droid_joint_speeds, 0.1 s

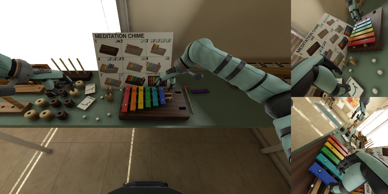R joints 85 53 -53 87 131 -85 -14, 570 -89 883, -3 0 -100, 5 100 0, 35, tips 13 16 104, 17 64 105, 3 64 105. L joints 67 105 -41 120 122 -61 20, 492 302 949, 0 0 -100, -82 58 0, 17, tips 12 -19 105, 12 -60 106, 5 -37 62. Torso joints 133. Base. Head 0 34. Camera 227 1 1233, 64 0 -77, 0 -100 0

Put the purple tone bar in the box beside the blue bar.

[-0.02, 0.33, 0.05, 0.20, -0.21, 0.20, 0.51, 0.56, 0.000, 0.000, 0.000, 0.000, 0.000, 0.000, 0.000, 0.000, 0.000, -0.02, -0.01, -0.01, 0.00, -0.03, 0.02, 0.00, 0.79, 0.000, 0.000, 0.000, 0.000, 0.000, 0.000, 0.000, 0.000, 0.000, 0.007, 0.000, 0.000, 0.00, 0.00, 0.00]
